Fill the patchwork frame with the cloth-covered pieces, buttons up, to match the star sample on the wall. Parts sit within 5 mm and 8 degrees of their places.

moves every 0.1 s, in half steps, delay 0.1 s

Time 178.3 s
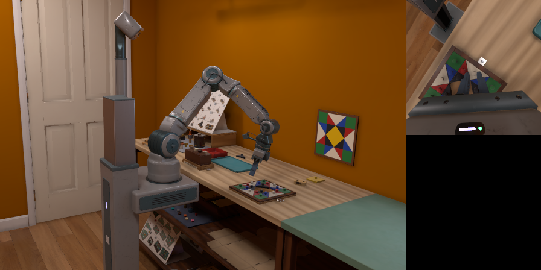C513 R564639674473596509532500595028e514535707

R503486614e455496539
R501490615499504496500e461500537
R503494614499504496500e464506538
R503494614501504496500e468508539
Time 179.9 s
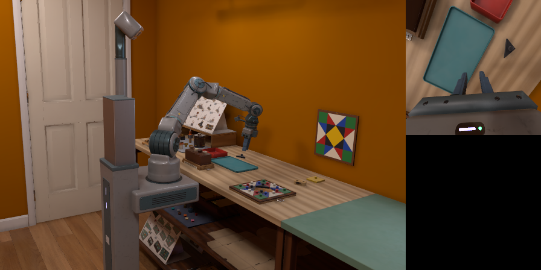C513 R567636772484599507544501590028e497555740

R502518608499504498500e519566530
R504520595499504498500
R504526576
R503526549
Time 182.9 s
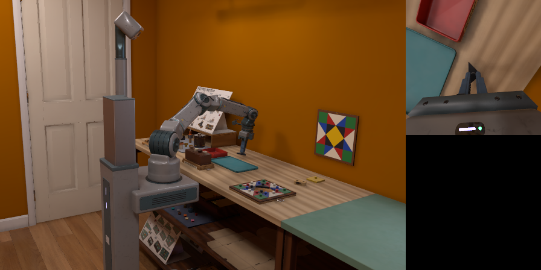C513 R567644794487599507548500588011e500567745

R513472398500524500500
R513476392500528500500
R512482390498528501500
R514484389498528501500e490456474
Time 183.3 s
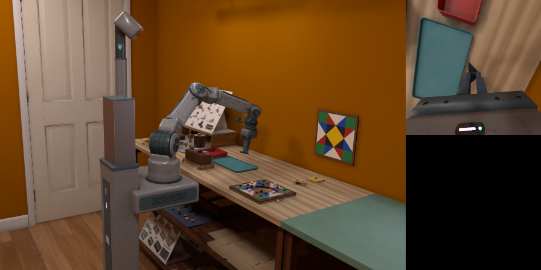C513 R570639772488599510563499577011e496554739

R514486389498528501500e494464475
R514488389498530501500e498466473
R514490387498530501500e504468472
R514492387500528500500e508472472
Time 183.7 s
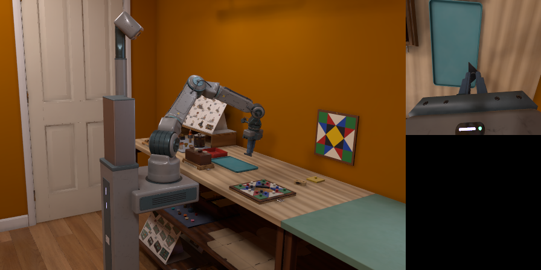C513 R573636748490599512578500562011e496546733

R514494387500528500500
R516494388498528501500
R516496388498528501500
R514498387498530501500
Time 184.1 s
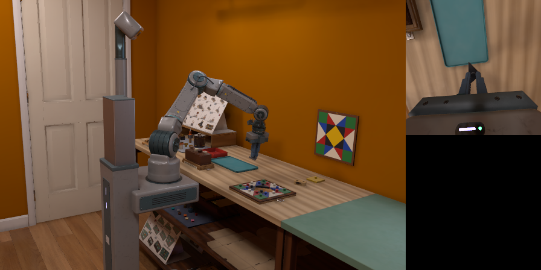C513 R576635724493599514590500544011e500541726

R514498387499530498500e525490473
R514498387499528498500e530496474
R514502389500528500500e537498472
R514502389500528500500e543500468
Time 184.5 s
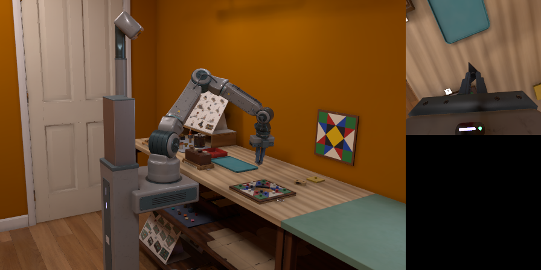C513 R578635700497599515597500524011e507540720

R514504387498530501500e544504468
R514506387498530501500e548508465
R514510387500528500500e553510461
R514512389500528500500e554514458
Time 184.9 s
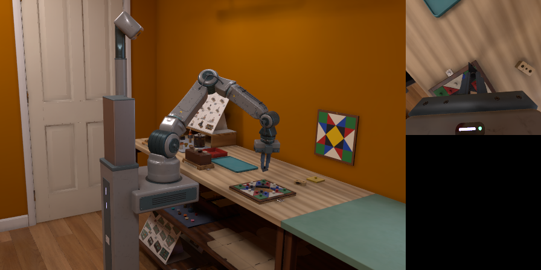C513 R581636676499599515600500503011e517541712

R514516393500524500500e554518456
R511522405498518501500
R508530431500510500500
R504536459499504498500
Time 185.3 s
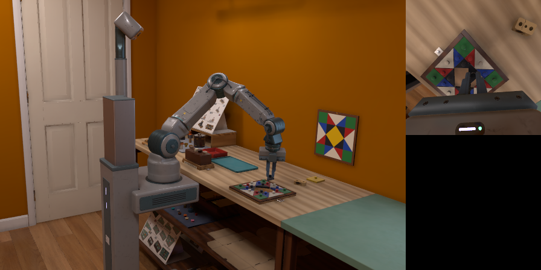C513 R583640655501599515599501487011e528545703

R503532482
R501524496
R500514500
hold
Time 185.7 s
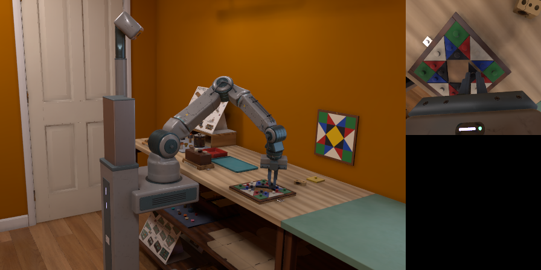C513 R584646651502599515599500486011e531548702

hold
hold
hold
R500504500
R502508499
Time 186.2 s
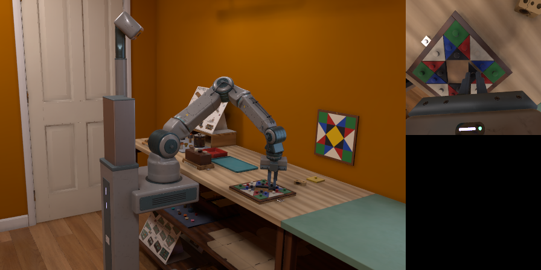C513 R584646651502599515599500486011e531548702

R502512499
R502512499
R502510499
R504506499
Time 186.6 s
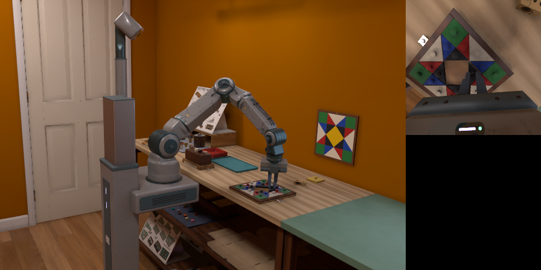C513 R584649651502599515599500486011e532549702

R506504498
R506504498
R502504499
R500506500
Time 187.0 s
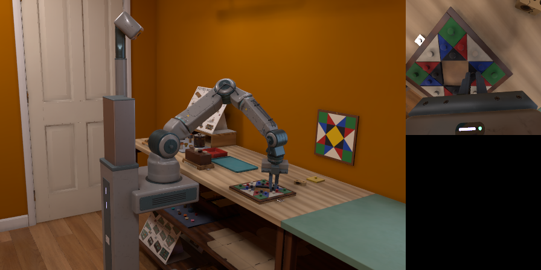C513 R585650651502599515599500486011e533550701

hold
hold
R500504500500500500510
R500504500500500500505
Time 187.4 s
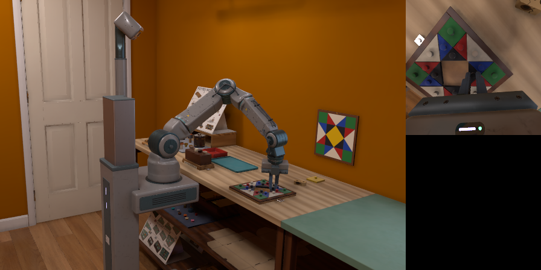C513 R585650651502599515599500486022e533550701

hold
hold
R498494501
R500484500
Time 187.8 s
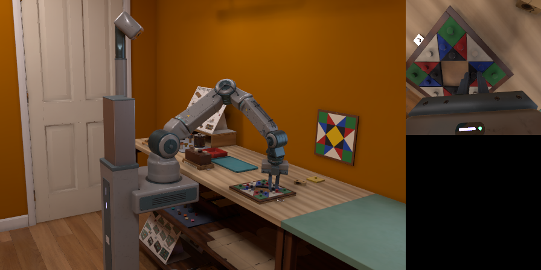C513 R585650651502599515599500486016e533550701

R503470503e492492507
R511460507
R530456522504504501500
R554458540510508499500
